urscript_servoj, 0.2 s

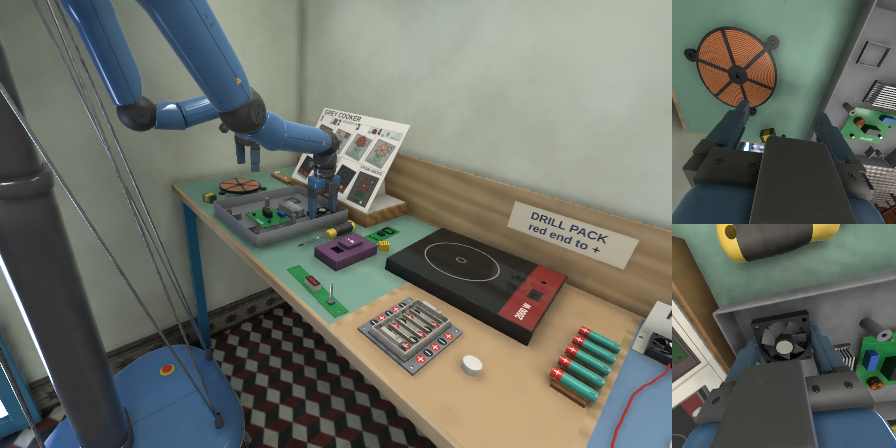R joints -14 28 50 0 -77 104, 571 -96 877, 0 0 -100, -100 0 0, 69. L joints -1 6 99 0 -105 2, 469 210 973, 0 0 -100, 1 -100 0, 94. Torso joints 845. Base. Camera -45 -841 1295, 61 67 -43, 76 -65 7
servoj([-0.2390, 0.4865, 0.8645, 0.0018, -1.3473, 1.8106]) # right
rq_move(67) # right
servoj([-0.0153, 0.0982, 1.7293, -0.0033, -1.8298, 0.0272]) # left
rq_move(0) # left
set_torso([0.845])
set_base([0.000, 0.000, 0.0000])

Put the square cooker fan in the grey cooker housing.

servoj([-0.2392, 0.4866, 0.8638, 0.0016, -1.3464, 1.8107]) # right
rq_move(27) # right
servoj([-0.0040, 0.0016, 1.8408, -0.0029, -1.8464, 0.0991]) # left
rq_move(109) # left
set_base([0.000, 0.000, 0.0002])
